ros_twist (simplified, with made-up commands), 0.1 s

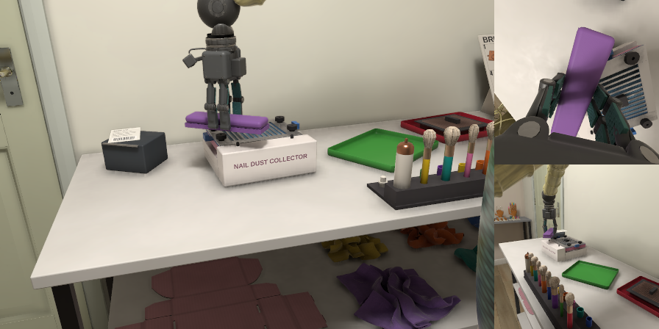R 758 106 145, 1 0 -100, 58 -81 0, 50. Base. Camera -53 512 387, 81 -46 -37, -50 -86 -4

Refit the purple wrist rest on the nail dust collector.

twist: {linear: {x: -0.075, y: -0.149, z: -0.001}, angular: {x: -0.02, y: 0.03, z: 1.39}}
gripper: {position: 0.045}
cmd_vel: {linear: {x: 0.000, y: 0.000}, angular: {z: 0.00}}
